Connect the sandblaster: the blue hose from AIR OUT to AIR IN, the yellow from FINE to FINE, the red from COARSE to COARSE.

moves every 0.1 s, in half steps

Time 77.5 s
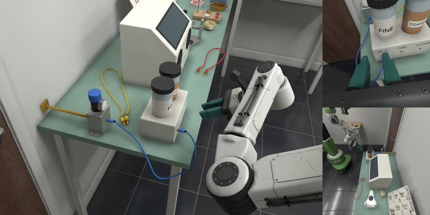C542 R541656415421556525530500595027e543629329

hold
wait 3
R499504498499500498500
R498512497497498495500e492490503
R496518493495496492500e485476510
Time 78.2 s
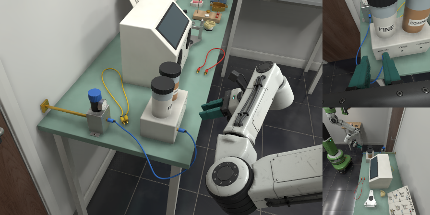C542 R540657415422558524529501596027e543628329

R494524490492494491500e480464513
R489528483490490488500e477454517
R485530476489486486500e474444519
R479526471486480485500e474436523
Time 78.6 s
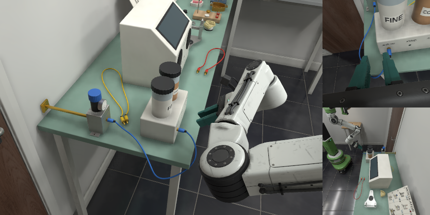C542 R538663412425565514523505597027e538618332

R474518462486472485500e474426526
R468508456487466487500e476418529
R466498453489460490500e479414530
R466482453492454491500e484410531
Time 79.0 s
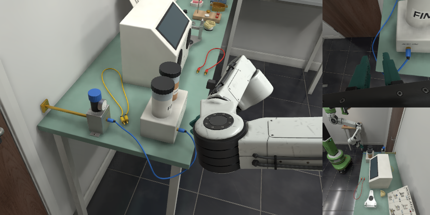C542 R532666403431572491500513599027e532602338

R466468458494448494500e489408531
R468454461496444498500e495406534
R473444468501442502500e500408531
R477436474505442504500
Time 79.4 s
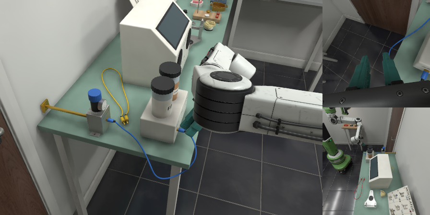C542 R525657394442573464461515591027e531582345

R483434485506444506500
R487434491507446507500
R492436498510452508500
R495440503510458508500
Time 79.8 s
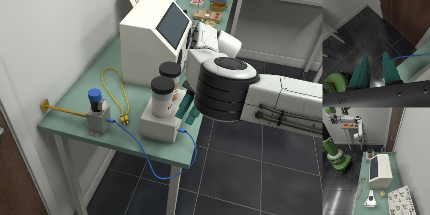C542 R522643392456573448429507570027e531578345

R499450506509466506500e532356546
R500460507506474506500e534358547
R499464506506478506500e525412525
R499484503506488501500e508474505
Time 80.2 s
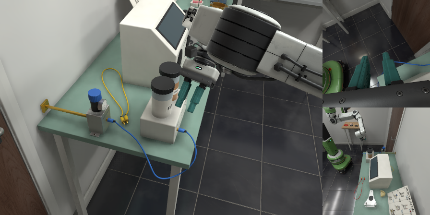C542 R522634393464574443416500554027e536557352

hold
hold
hold
hold
B501499501
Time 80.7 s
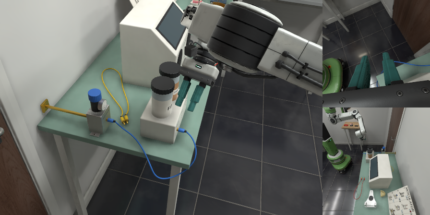C542 R522634394465575443415500553027e536557352

B504497502
B508494504
R500500500 B512491506
B516488507
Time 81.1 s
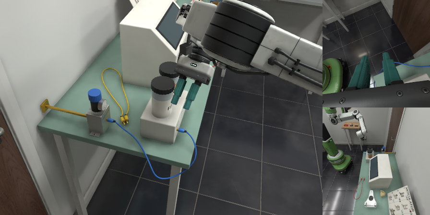C542 R518634396465575443414500552027e533557354

B519486509
B522484511
B525481512
B528479513
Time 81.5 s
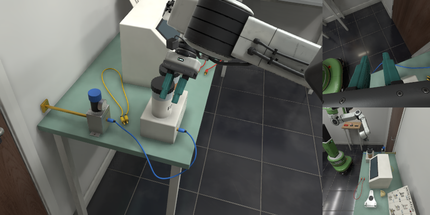C542 R510634402467575442413500549027e527557360

B531478514
B533477516
B534475517
B536473517
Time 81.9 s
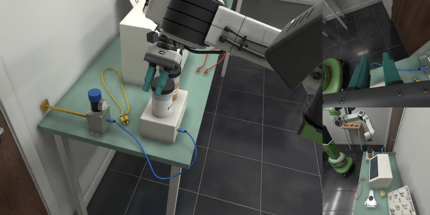C542 R497634410470575440410500544027e516557369

B537473517
B537473517
B537473518
B537473518
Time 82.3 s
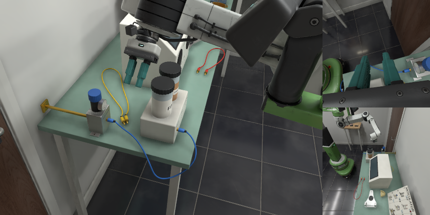C542 R482634419474574439408500539027e504557378

B537473517
B536474517
B534475516
B532477515
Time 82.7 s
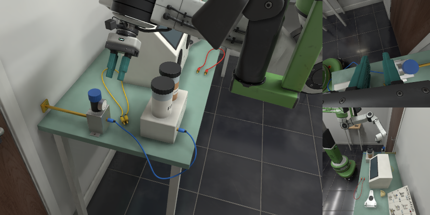C542 R468634427477574437406500534027e492557387

B530478514
B528480513
B525482512
B521484510
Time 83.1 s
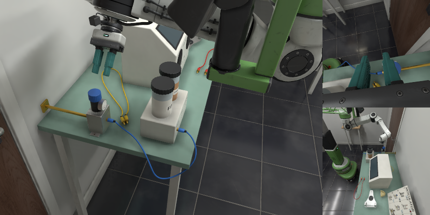C542 R457634431479575437405500531027e482557393

B518486509
B515489507
B512492505
B508494504
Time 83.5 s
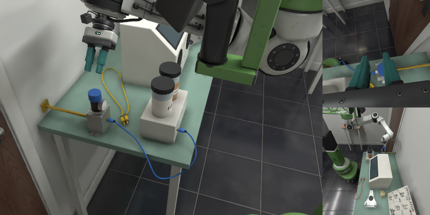C542 R452634434481574436404500529027e476557397

hold
B500497501
B498492504
B496485508
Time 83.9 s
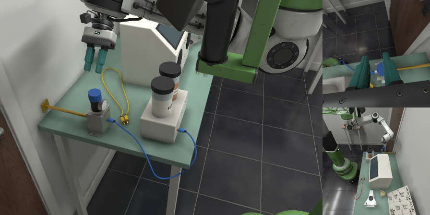C542 R452634434481575436404500528027e476557398

B494478512
B492471516
B490465519
B488459522
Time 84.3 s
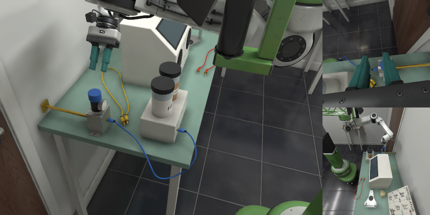C542 R456634436485575435403500523027e482557400

B488454525
B487451527
B486449527
B486447528
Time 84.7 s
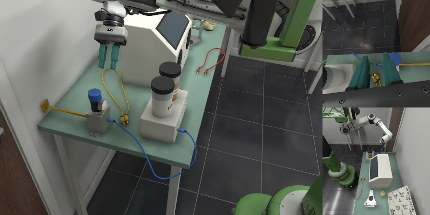C542 R463634440490575434401500514027e491557406

B486447529
B487448528
B487450526
B488454525
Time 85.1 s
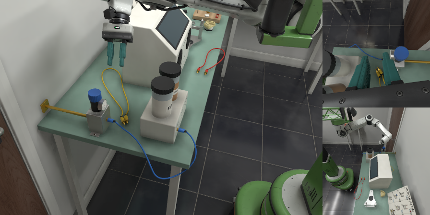C542 R470634444496574433400500506027e501557413

B489459522
B490464519
B492470516
B493477513
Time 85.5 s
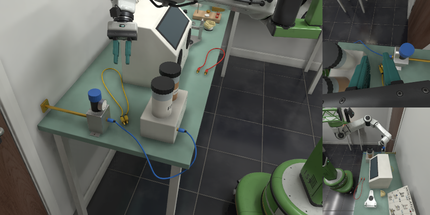C542 R474634447500574433400500500027e507557418

B495484509
B498492504
hold
hold
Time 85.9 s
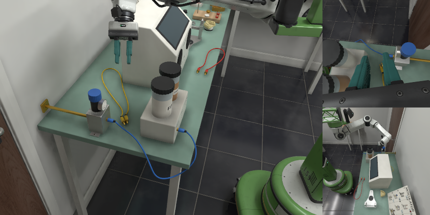C542 R474634447500575433400500499027e509557420

hold
hold
hold
R501524502500496500500
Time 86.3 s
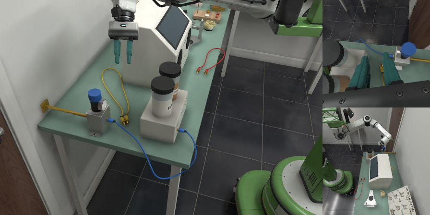C542 R475634448501575433400500499027e509557420

R499552503500492500500
R500578504499486498500
R499594506498484501500e487568527
R500604507498482501500e488576534
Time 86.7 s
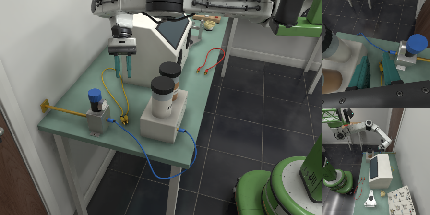C542 R474652449508574433401500489027e506569423

R500606507500482500500e491580531
R500604507500482500500e498584530
R500600507498484501500e500580538
R500582504498486501500
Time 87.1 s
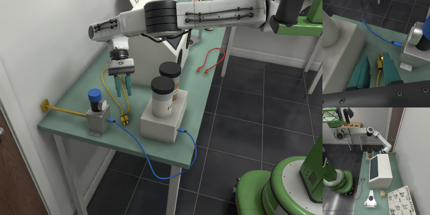C542 R474674450517573434403500476027e505586431

R499562503500490500500
R498530501
R501510502
hold
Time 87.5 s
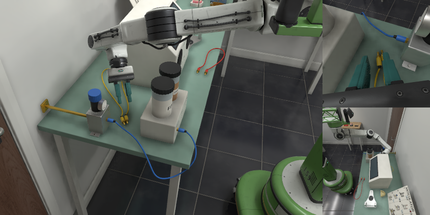C542 R474680450519573434404500472027e506593434

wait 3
R500498500
hold
R499498503
hold
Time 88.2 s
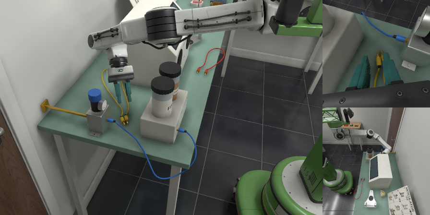C542 R474680451519573434404500473027e506593434

hold
hold
R505514482500500500493
R511530465500502500500
R514542451500504500500
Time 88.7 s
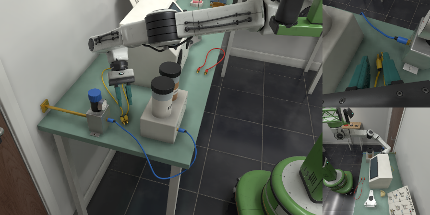C542 R475683447519573434404500473027e506594431

R515546448500504500500
R515546448500504500500
R513540454e506514472
R511536469e504514488
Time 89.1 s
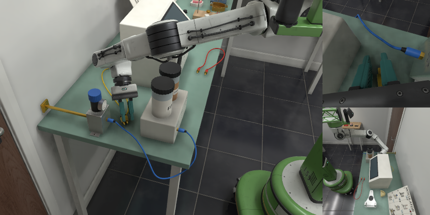C542 R478692437517573434403500476020e508598424

R505530485
R499518506
R493506523
R493500530
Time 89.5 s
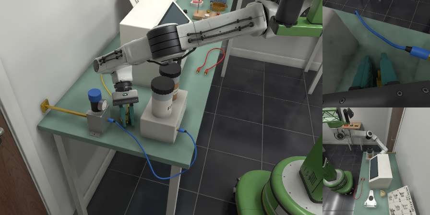C542 R478697437517573434403500476020e508601426

R493500530
R493498530
R493498530
R493500530
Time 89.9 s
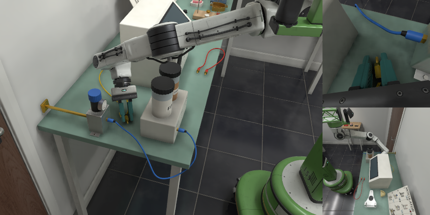C542 R477697443517573434403500476020e508603432

R494500528
R497500518
hold
hold
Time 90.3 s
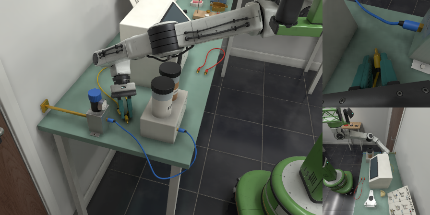C542 R476697447517573434403500476020e508604436

hold
R498500501500500500479
hold
hold
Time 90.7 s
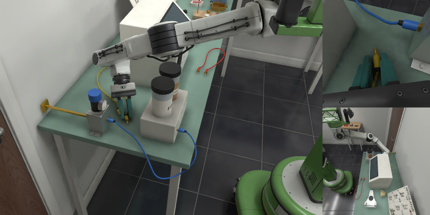C542 R475697447517573434403500476020e508604436

hold
hold
hold
R502498499
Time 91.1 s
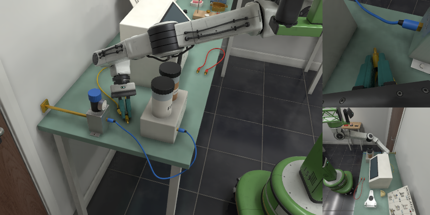C542 R475697447517573434403500476013e508604436

hold
R499490503
R499472506
R497454511e491464496
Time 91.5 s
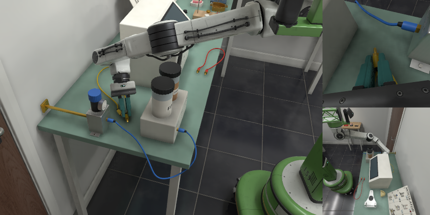C542 R475694448517573434403500476012e508602435

R497440514
R497438514
R499448510
R500466507
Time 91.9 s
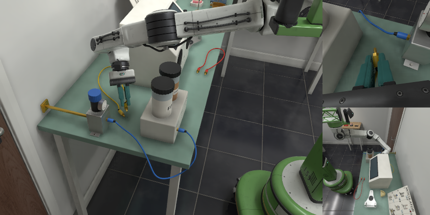C542 R475682450517573434403500476012e506594434

R499484503
hold
hold
hold
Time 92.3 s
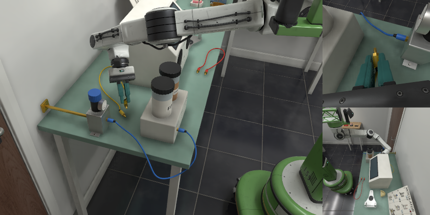C542 R475680451517573434403500476012e506593433

hold
hold
hold
hold
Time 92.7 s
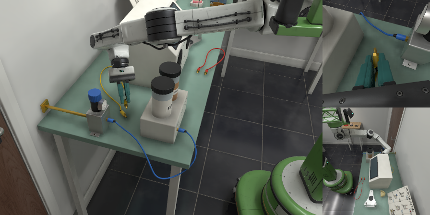C542 R475680451517573434403500476012e506593433

hold
hold
hold
hold
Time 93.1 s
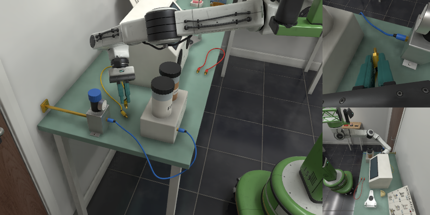C542 R475680451517573434403500476012e506593433

hold
hold
hold
hold
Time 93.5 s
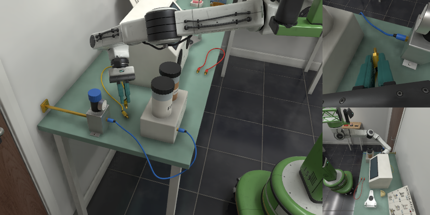C542 R475680451517573434403500476012e506593433

hold
hold
hold
hold
